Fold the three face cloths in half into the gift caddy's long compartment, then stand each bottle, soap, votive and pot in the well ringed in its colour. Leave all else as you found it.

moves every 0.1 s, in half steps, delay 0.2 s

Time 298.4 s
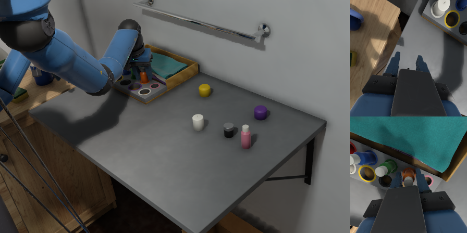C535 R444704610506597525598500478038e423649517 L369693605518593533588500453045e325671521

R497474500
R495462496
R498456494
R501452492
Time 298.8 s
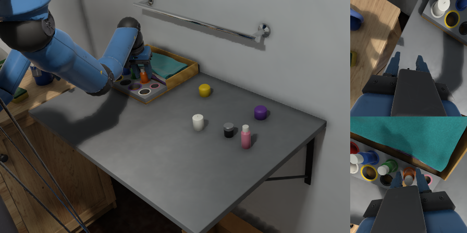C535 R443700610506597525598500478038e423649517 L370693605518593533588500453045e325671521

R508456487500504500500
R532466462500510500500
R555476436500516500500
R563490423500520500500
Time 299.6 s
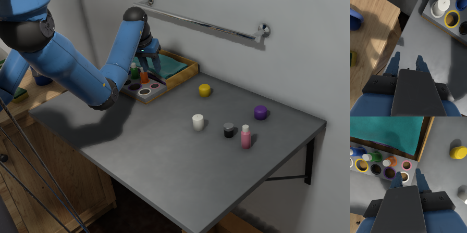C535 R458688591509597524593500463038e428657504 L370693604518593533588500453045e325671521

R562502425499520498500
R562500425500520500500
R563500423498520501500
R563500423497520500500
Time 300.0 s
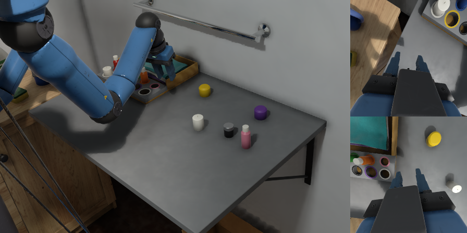C535 R472688574513596523586500449041e430662494 L369693605518593533588500453045e325671521

R562500425499520498500
R562500425500520500500
R562500425500520500500
R561500424499522498500
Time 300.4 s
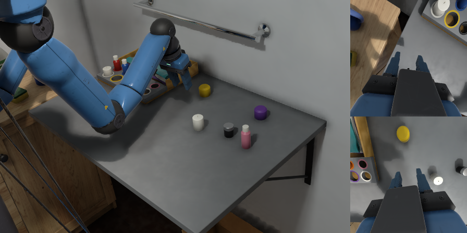C535 R486688558516597520577500436041e433664487 L369693605518593533588500453045e325671521

R561500424499522498503
R560500427500520500500
R560500427500520500500
R560500427499520498500
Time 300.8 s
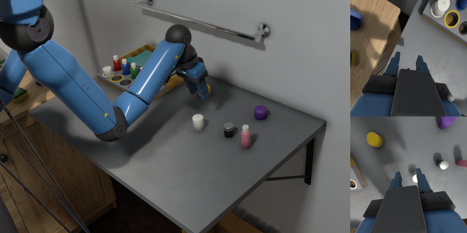C535 R499688541519597517566500424041e435665481 L369693605518593533588500453045e325671521

R559498428499520498500
R559498428500520500500
R557500429498520501500
R552504435497518500500
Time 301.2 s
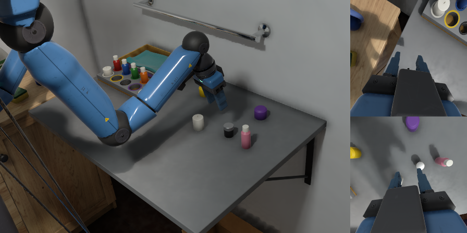C535 R512688525522597514553500415044e440665477 L369693605518593533588500453045e325671521

R545506443499516498500
R538510453500512500500
R529516462500510500500
R520516473499508498500
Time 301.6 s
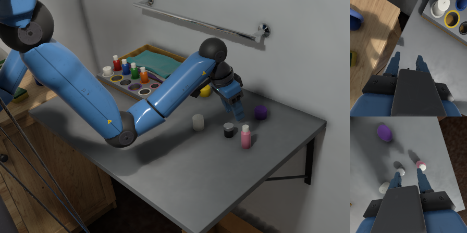C535 R523689511523597511542500409044e444664474 L370693605518593533588500453045e325671521

R514510482499506498500
R507504490
hold
hold
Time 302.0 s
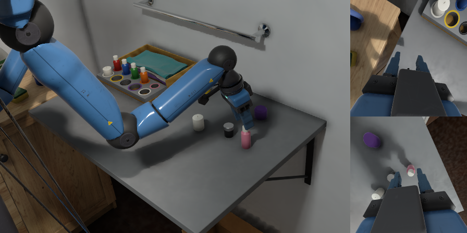C535 R528692505524597509537500407044e445664472 L369693605518593533588500453045e325671521

hold
R500508500
R500516500
R500524500
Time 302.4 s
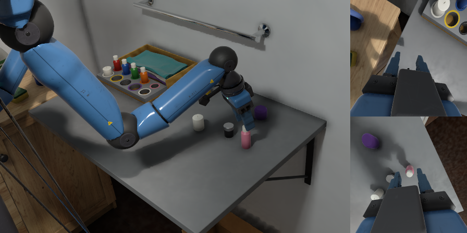C535 R528693505524597509537500407044e444664472 L369693605518593533588500453045e325671521

R502528499
R502532499
R502532499
R500528500
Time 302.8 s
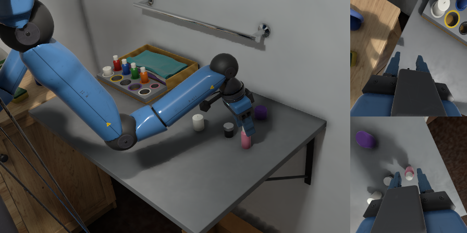C535 R528699505524597509537500407044e443665471 L369693605518593533588500453045e325671521

R500522500
R499518498
R499512498
hold
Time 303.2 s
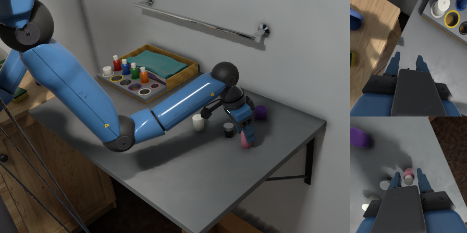C535 R528704505524597509537500407044e442665471 L369693605518593533588500453045e325671521

R500500500
R500500500500500500486
hold
hold
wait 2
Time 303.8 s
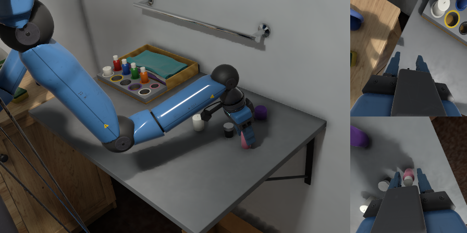C535 R528705505524597509537500407044e441665471 L369693605518593533588500453045e325671521

hold
R500498500500500500491
hold
hold
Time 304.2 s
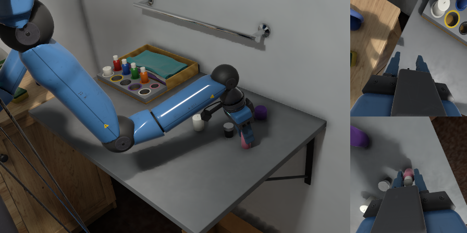C535 R528705505524597509537500407027e442665471 L369693605518593533588500453045e325671521

hold
R500500500
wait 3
R500490500
R500478500
R500468500
R497460502
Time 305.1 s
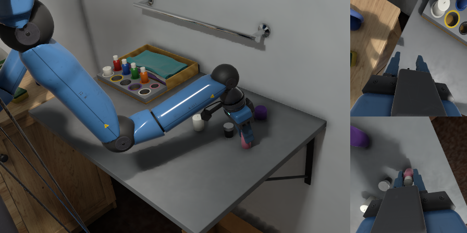C535 R528704505524597509537500407026e442665471 L370693605517593533588500453045e325671521

R489450513500496500500
R482446526500492500500
R468456541500488500500
R457470553501484502500
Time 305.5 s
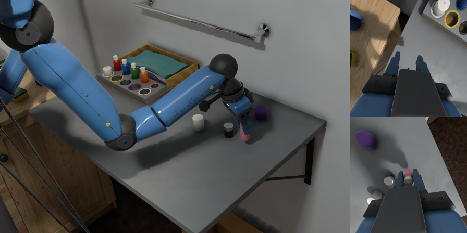C535 R527694507524597510539500408026e443664473 L370693605517593533588500453045e325671521

R450486561501482502500
R448496565500480500500
R448500568500480500500
R446500571500480500500
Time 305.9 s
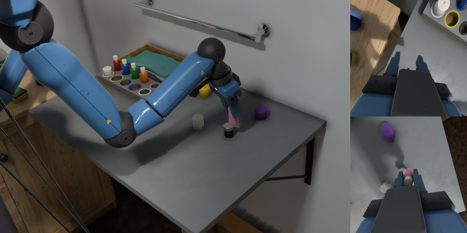C535 R517689519523597513550500413026e440665476 L369693605517593533588500453045e325671521

R441500575501480502500
R439500576501480502500
R437500577500480500500
R437498580500480500500
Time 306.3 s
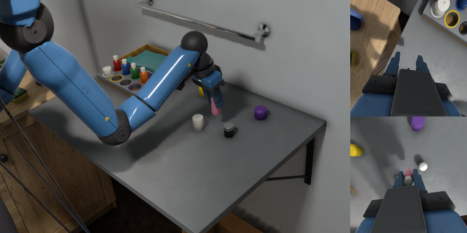C535 R505689535520597516563500422026e436665480 L369693605517593533588500453045e325671521

R435498581501480502500
R435500581501480502500
R435500581500480500500
R435498581502480499500
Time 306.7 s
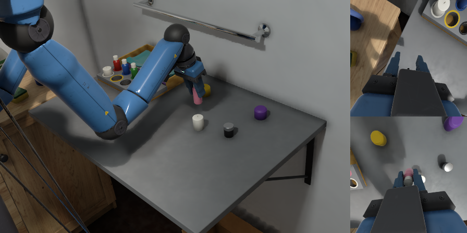C535 R491689553517597519574500432026e433664487 L369693605517593533588500453045e325671521

R437498580503480500500
R437498577501480502500
R438500575500480500500
R441500572500480500500
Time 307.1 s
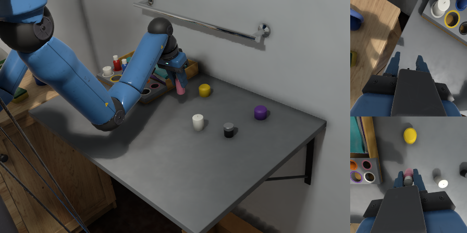C535 R477689571515597521583500445026e431661495 L369693605517593533588500453045e325671521

R446498569501480502500
R446498566501480502500
R450504564500480500500
R453510558502482499500
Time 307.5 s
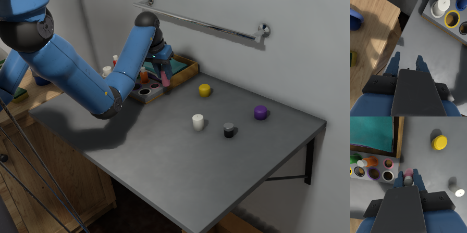C535 R464689587511597523591500458026e428657504 L369693605517593533588500453045e325671521

R464520546503486500500
R473528532501490502500
R486526515
R497522502
